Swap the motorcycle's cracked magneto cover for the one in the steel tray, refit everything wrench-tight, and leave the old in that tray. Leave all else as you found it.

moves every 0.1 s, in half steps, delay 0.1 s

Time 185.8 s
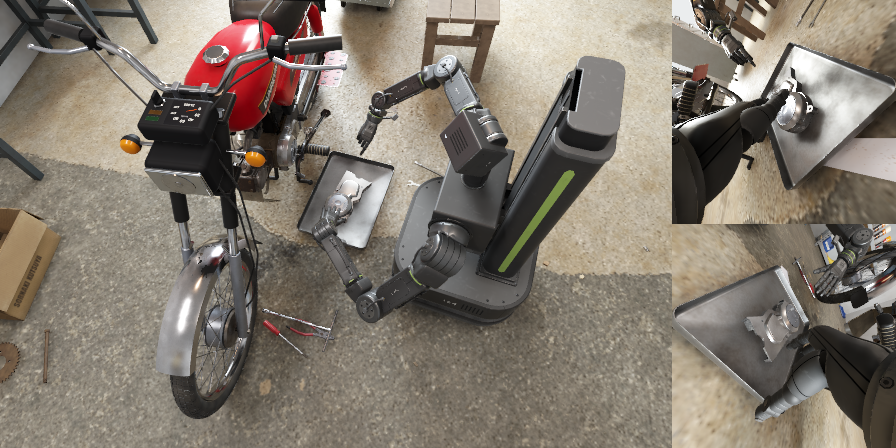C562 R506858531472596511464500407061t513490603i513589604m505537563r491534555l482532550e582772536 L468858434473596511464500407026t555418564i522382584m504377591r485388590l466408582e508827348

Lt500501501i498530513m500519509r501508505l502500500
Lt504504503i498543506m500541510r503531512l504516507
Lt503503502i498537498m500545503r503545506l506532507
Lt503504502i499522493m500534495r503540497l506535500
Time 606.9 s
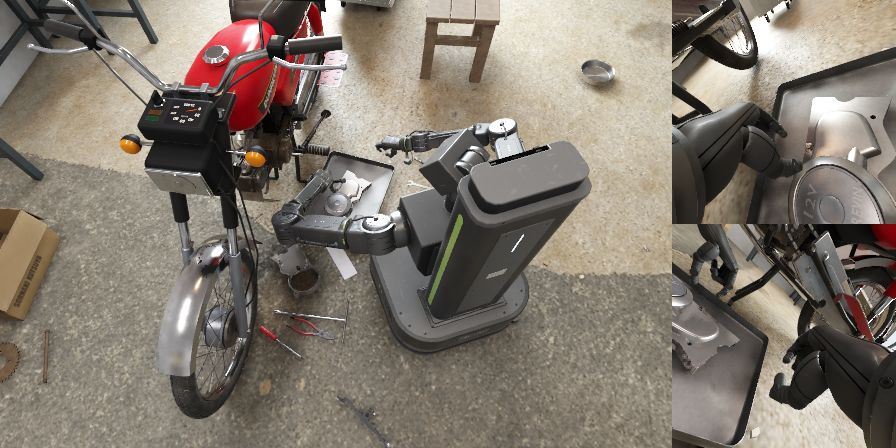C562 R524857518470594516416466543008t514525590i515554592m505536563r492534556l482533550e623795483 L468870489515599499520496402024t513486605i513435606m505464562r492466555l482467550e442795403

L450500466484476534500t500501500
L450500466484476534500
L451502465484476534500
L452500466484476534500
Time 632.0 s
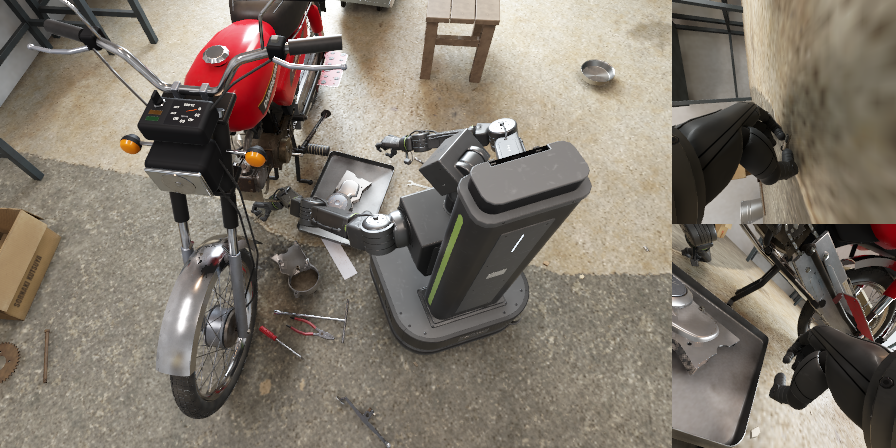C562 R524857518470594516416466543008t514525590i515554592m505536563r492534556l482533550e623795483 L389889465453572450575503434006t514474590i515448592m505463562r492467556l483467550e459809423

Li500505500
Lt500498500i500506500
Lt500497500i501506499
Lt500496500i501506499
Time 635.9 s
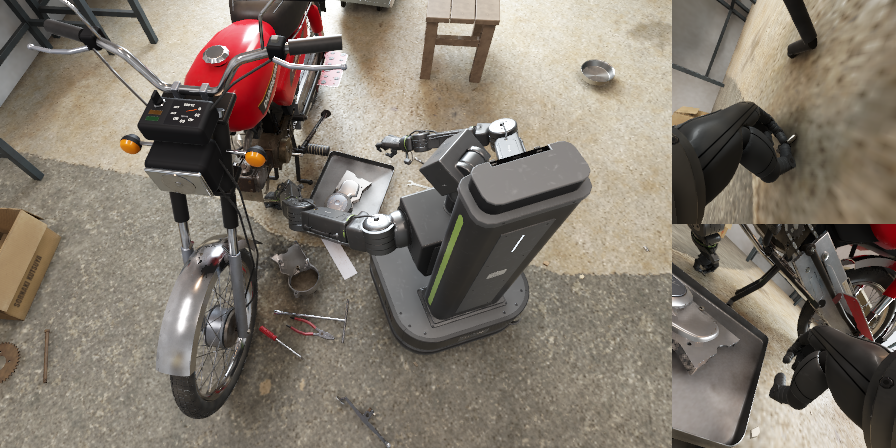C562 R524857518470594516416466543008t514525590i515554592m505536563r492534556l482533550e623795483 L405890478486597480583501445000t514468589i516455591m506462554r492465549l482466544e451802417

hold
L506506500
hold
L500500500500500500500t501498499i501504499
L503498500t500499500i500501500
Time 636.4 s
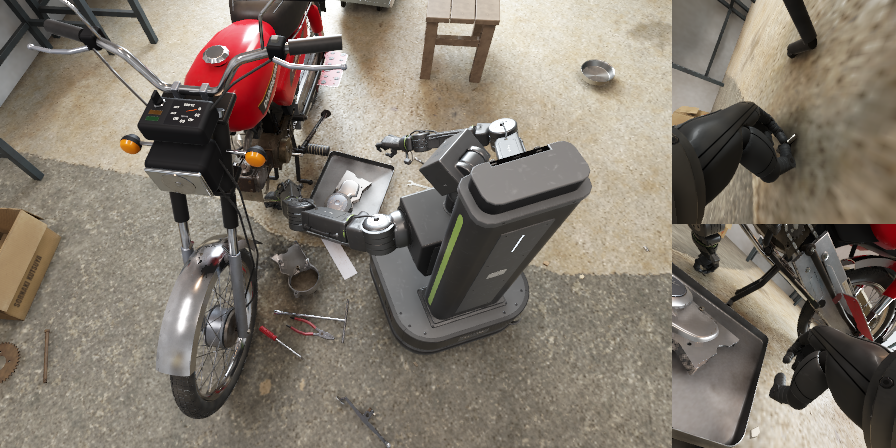C562 R524857518470594516416466543008t514525590i515554592m505536563r492534556l482533550e623795483 L406890478486597479583500445000t514468589i516455591m506462554r492465549l482466544e451802417

L504498498t500501500i500499500
L506498500t500501500
Lt500502500i500498500
L506498505t500503500i499497500
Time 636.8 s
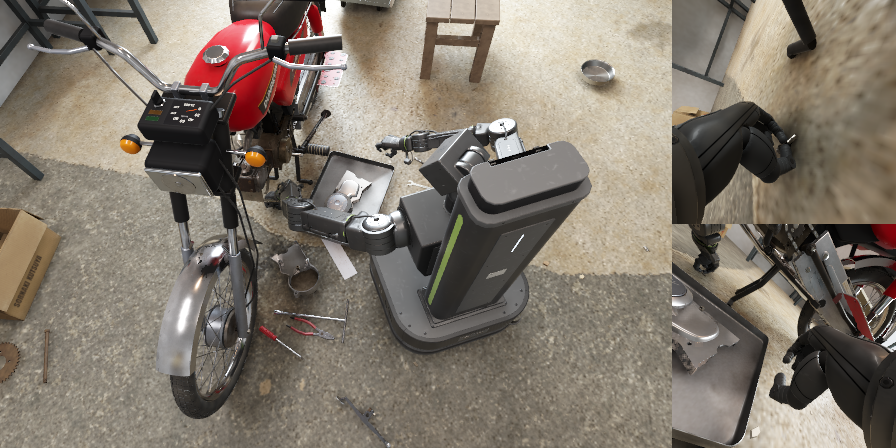C562 R524857518470594516416466543008t514525590i515554592m505536563r492534556l482533550e623795483 L406890478486597479583500445000t514469590i516454591m506462554r492465549l482466544e450801417

L508498509t500504500i499495500
L508500509t500503500
L505502504t500501500i499497500
Li500499500
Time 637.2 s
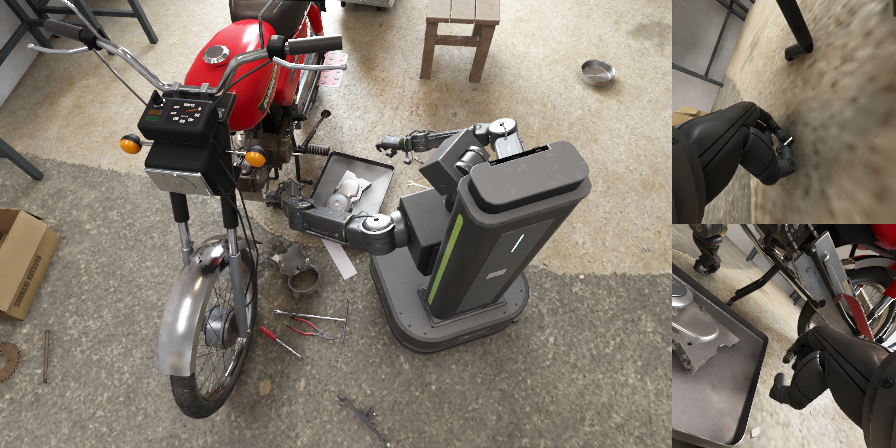C562 R524857518470594516416466543008t514525590i515554592m505536563r492534556l482533550e623795483 L407890479486597479583500445004t514473590i515450591m506462554r492465549l482466544e451802418

hold
hold
hold
Lt500497501i500501502m500501508r500501507l500502506
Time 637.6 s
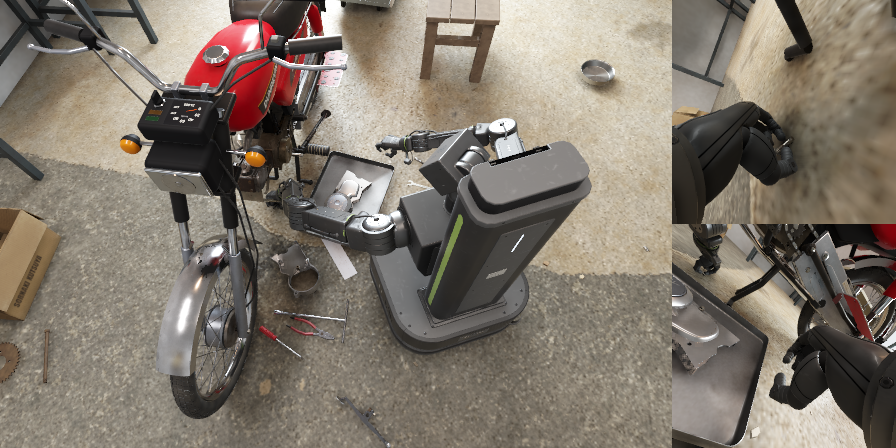C562 R524857518470594516416466543008t514525590i515554592m505536563r492534556l482533550e623795483 L407891479486597479584500445004t514473590i515449590m506462554r492465549l482466544e451802418

Lt500495501i500503502
Ll500501505
Lt500496500i500504500
Lt501497500i501505500
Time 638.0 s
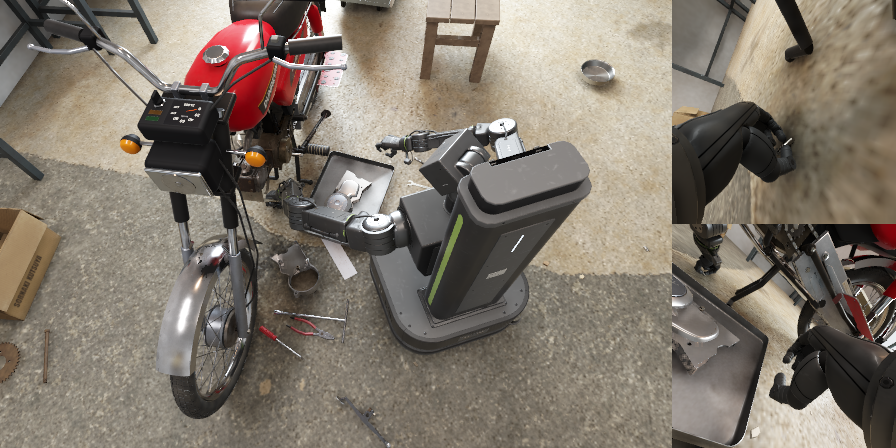C562 R524857518470594516416466543008t514525590i515554592m505536563r492534556l482533550e623795483 L407890479486597479584500445000t514469591i515451592m506463562r492466555l482468550e451802418

Lt501497500
Lt500501500i500501500
L503502500t500499498i500502498m500500499r500500499
Lt500497498i500503498m500500497r500500497l500500498
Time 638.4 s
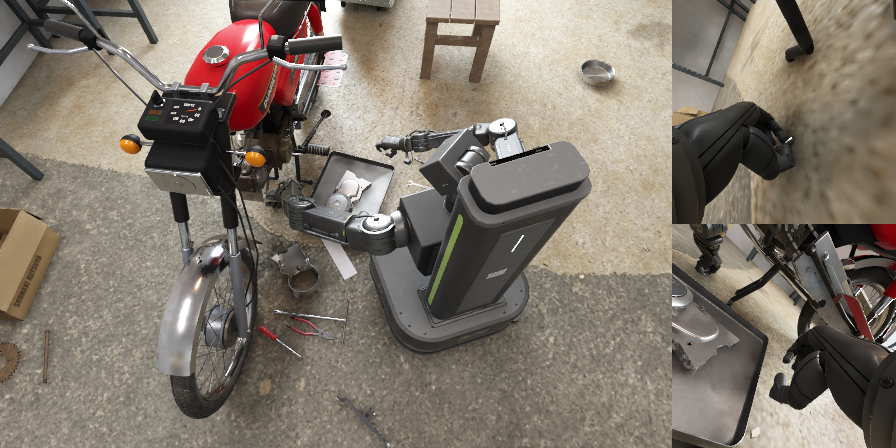C562 R524857518470594516416466543008t514525590i515554592m505536563r492534556l482533550e623795483 L407890479486597479584500445000t515467591i516453592m506463562r492466556l482467550e451802418

Lt501497498l501500498
Lm500500497
L501500498m500500497r500500498l501500498
Lr500500498
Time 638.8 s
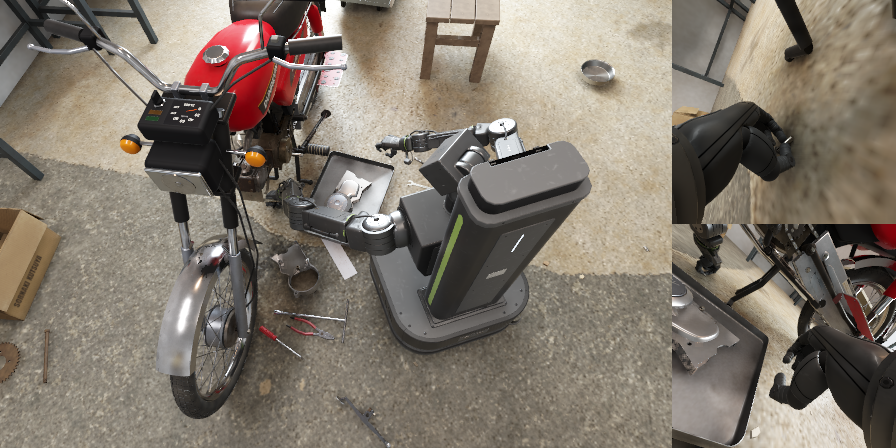C562 R524857518470594516416466543008t514525590i515554592m505536563r492534556l482533550e623795483 L407890479486597479584500445000t515467590i516453591m506463559r492466553l483467548e451802418

Li501503499m500500497r500500498l500500498
Lt500498499r500500498l500500498
Lm500500498r500500498
Lm500499498r500499498l500499499
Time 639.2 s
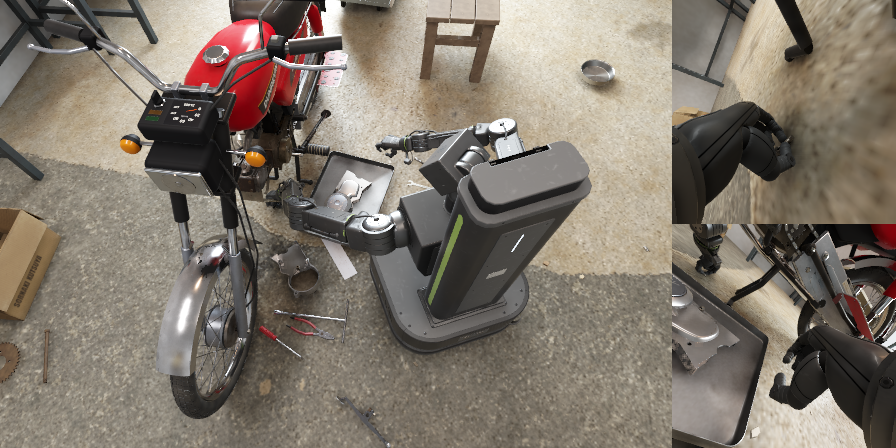C562 R524857518470594516416466543008t514525590i515554592m505536563r492534556l482533550e623795483 L407890479486597479584500445000t515467589i516453591m506463556r492466551l482467546e451802418

Ll500499499
L500498500
Lr499499499l500499499
L503496500
L503492500
L503488500t500499500i500502499m500501501r500500501l500500501
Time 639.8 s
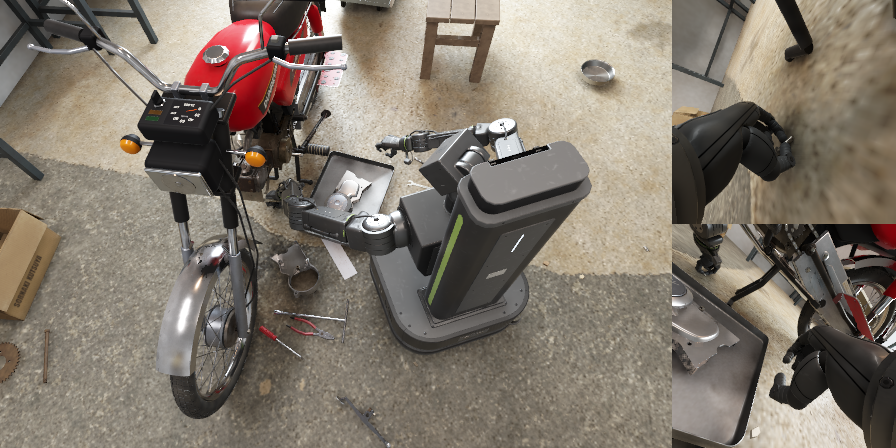C562 R524857518470594516416466543008t514525590i515554592m505536563r492534556l482533550e623795483 L407890479486597479583500445000t515467589i516453591m506462554r491465548l482466544e451802418

L507482498m500501502
L514480496r500500502
L520480496m500500502l501501501
L518484497
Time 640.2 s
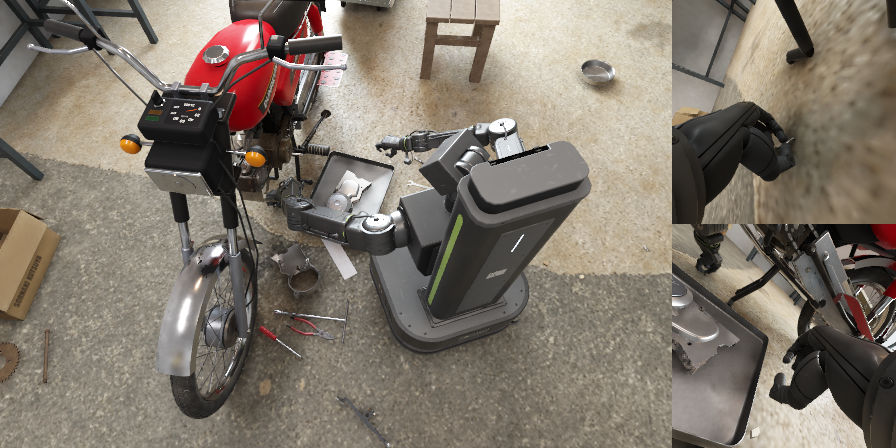C562 R524857518470594516416466543008t514525590i515554592m505536563r492534556l482533550e623795483 L408888479486597479583500445000t515467590i516453591m506463556r491465549l482466545e449800417

L513488498
hold
hold
hold
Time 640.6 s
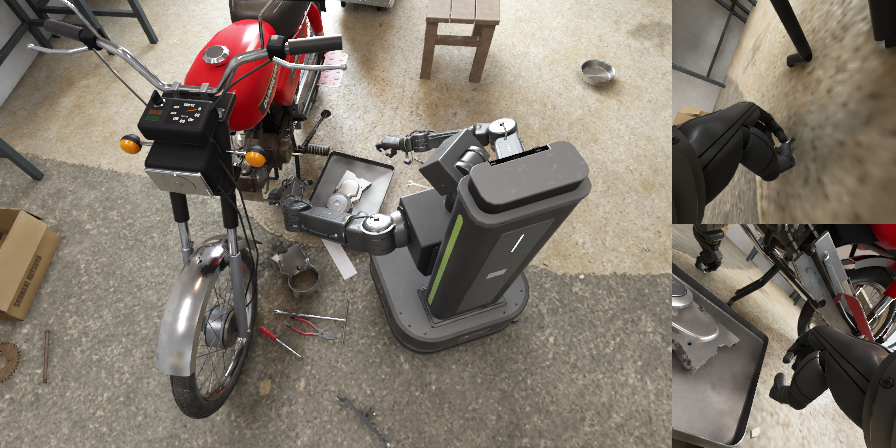C562 R524857518470594516416466543008t514525590i515554592m505536563r492534556l482533550e623795483 L411886479486597479583500445000t515467590i516453591m506463557r491465550l482467546e448798415

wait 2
Rt500497504i499505505
Rt500487512i498516512
Rt501474514i498528512
Rt500470509i499528506
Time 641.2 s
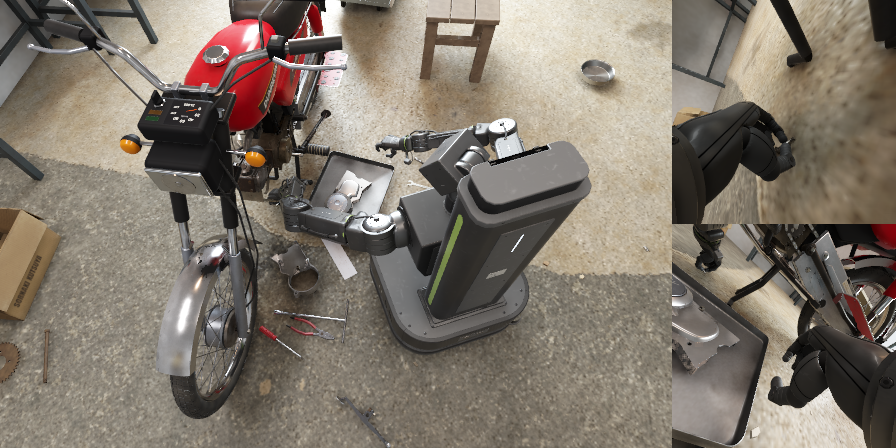C562 R524857518470594516416466543021t515517599i513565601m505536563r492534556l482533550e623795483 L411886479486597479583500445000t515467590i516453591m506463557r491465550l482467546e448798415

Rt498477502i500517501
Ri501507498
hold
hold
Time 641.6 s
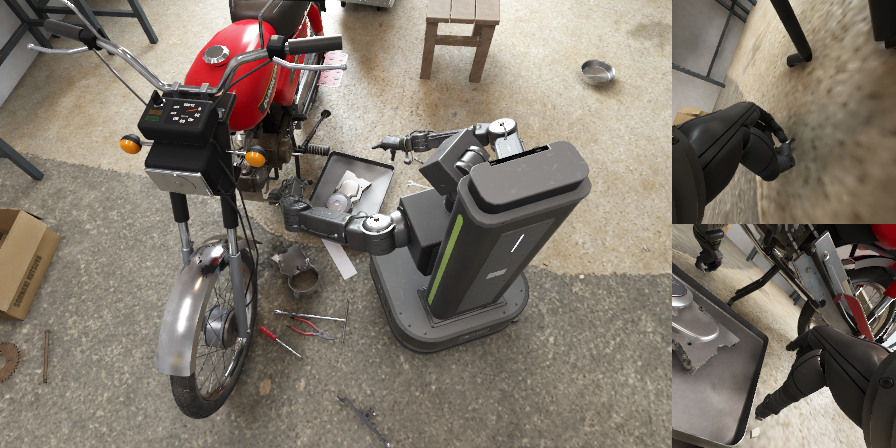C562 R524857518470594516416466543058t513491604i513587604m505536563r492534556l482533550e623795483 L411886479486597479583500445000t515467590i516453591m506463557r491465550l482467546e448798415

Rt500503501i500497501 L514492493
Rt500508501i500491500 L529484488
Rt500514501i500489500 L547474483
Rt500513500i500491499 L561468479
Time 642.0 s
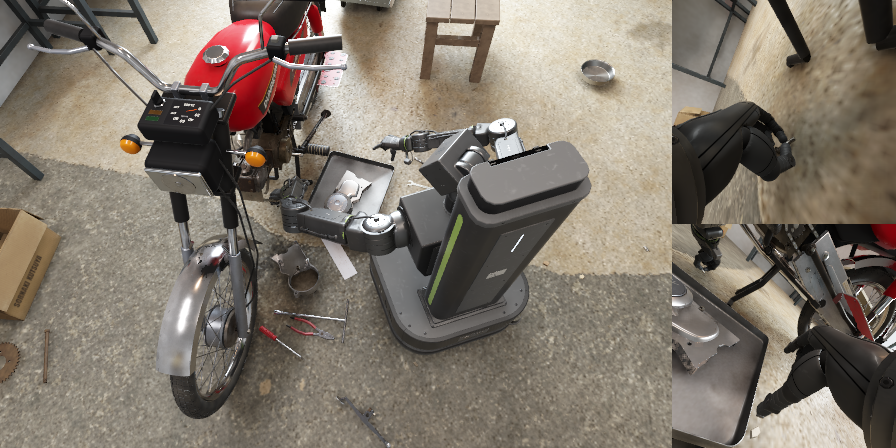C562 R524857518470594516416466543050t513495605i513579606m505536563r492534556l482533550e623795483 L413885478486597479583500445000t515467590i516453591m506463557r491465550l482467546e447797414

Rt500510500i500491500 L572464475
Rt500511500i500488500 L581460475
Rt500513500i500488500 L585456476t500498499i500503499e485476481
Ri500488500 L588454476500504500500t500497499m500500499r500500499e486476482
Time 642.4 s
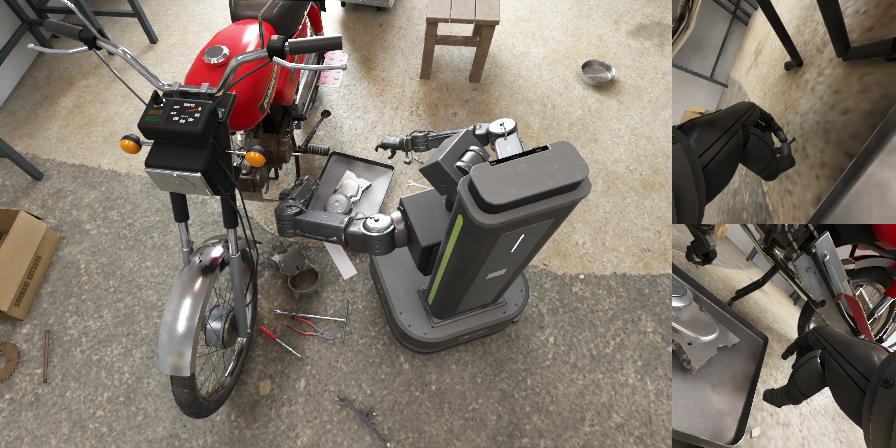C562 R524857518470594516416466543029t513510605i513566606m505536563r492534556l482533550e623795483 L426879474486597479583501445000t515467590i516453591m506463557r491465550l482467546e443794408

Rt500509500 L588456479503512505500l500499499e489480485
Rt500509500i500495500 L588458481506520511500i501503498m500500498r500500498
Rt500503499i500494498 L580466488508528518500t501496498i501504498l500499499
Rt502520493i503477491m500500498r500500498l500500499 L570474492511534521500r500499499
